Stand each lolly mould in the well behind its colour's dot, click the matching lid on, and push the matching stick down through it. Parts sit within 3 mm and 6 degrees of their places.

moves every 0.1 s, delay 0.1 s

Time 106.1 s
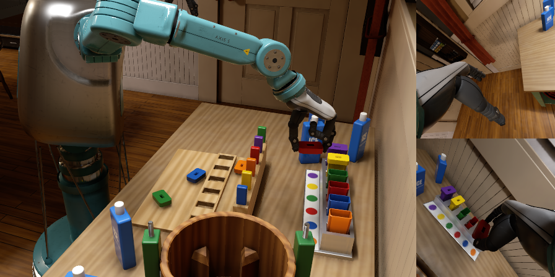C529 R558607439499600500600501493028t515517624i516575625m506545563e465539436 L475579620500600500405500470096t515512623i521394624m504394625e438560678

R538520500499511499500
R530524502499508498500
R517521501
R507514500500501499500
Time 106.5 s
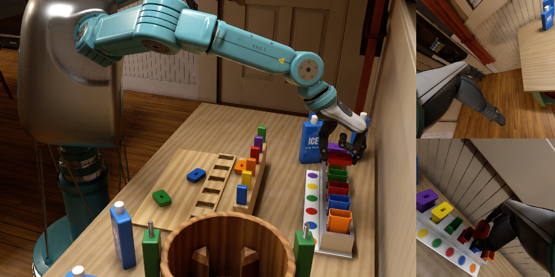C529 R574615439499600500597501477028t515517624i516575625m506545563e481544444 L475579620500600500405500470096t515512623i521394624m504394625e439560678

R502508500
R501504501
hold
hold
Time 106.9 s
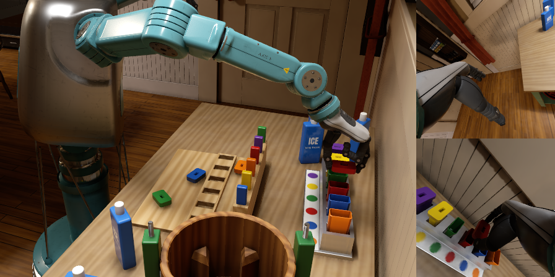C529 R576619439500600500597500476028t515517624i516575625m506545563e484546446 L475579619500600500405500470096t515512623i521394624m504394625e439560678

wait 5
R500501501
hold
hold
hold
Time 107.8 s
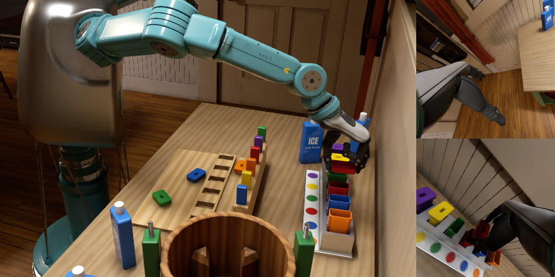C529 R576619440500600500597500476028t515517624i516575625m506545563e484546446 L475579620500600500405500470096t515512623i521394624m504394625e438560678

R498510500
R497520500
R498521500
R500516500
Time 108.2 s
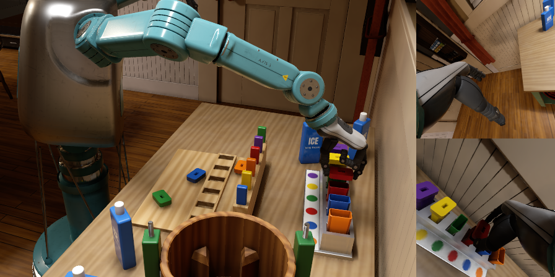C529 R575625440500600500597500476028t515517624i516575625m506545563e484547446 L475579619500600500405500470096t515512623i521394624m504394625e438560678

R500512501
R500510501
R500509500499501500500
R500510500
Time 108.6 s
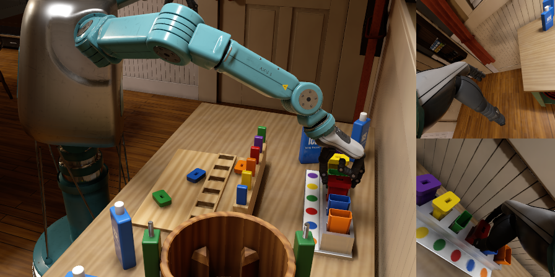C529 R575629440500600500597500476028t515517624i516575625m506545563e486549446 L474579620500600500405500470096t515512623i521394624m504394625e438560678

R499510500500500500500
Rt504524495
hold
hold
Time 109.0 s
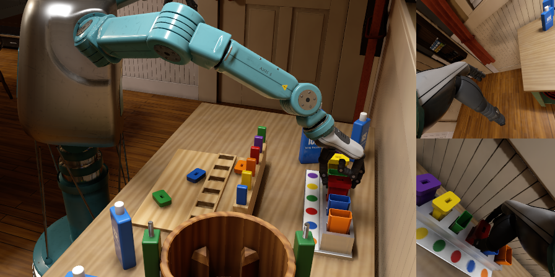C529 R575629440501600499597499476028t515517624i515575625m506545563e487549447 L474579620500600500405500470096t515512623i521394624m504394625e438560678

R499501499
R499494498
R500488499
R500483500
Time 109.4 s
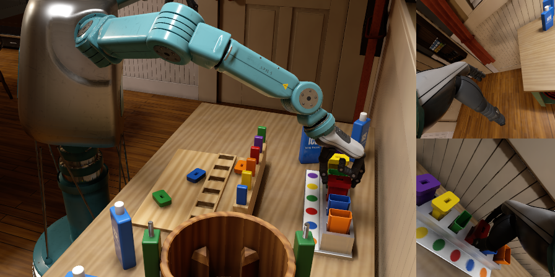C529 R575628440500600499597500476028t516517624i516575625m506545563e486549447 L475579619500600500405500470096t515512623i521394624m504394625e438560678

R500488500
hold
R500500500
hold
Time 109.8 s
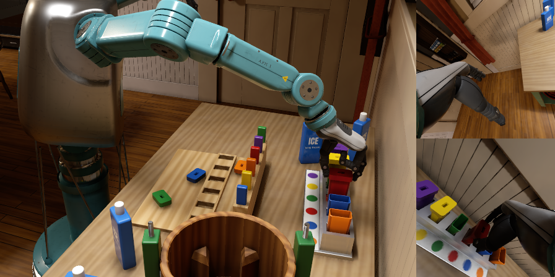C529 R575624440500600499597499476028t516517624i516575625m506545563e485547446 L475579619500600500405500470096t515512623i521394624m504394625e438560678

R500501500
R500507500
R500513500
R500513500
R500510500
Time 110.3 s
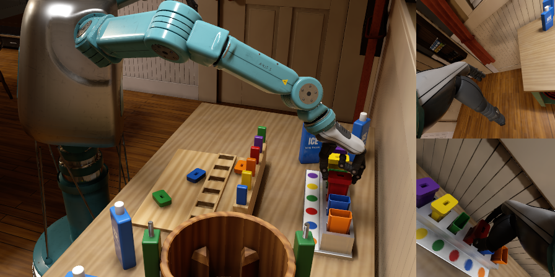C529 R575627440500600499597499476028t516517624i516575625m506545563e485548446 L475579619500600500405500470096t515512623i521394624m504394625e438560678

R500506500t501525494
hold
hold
R500501500t501518497i502482497
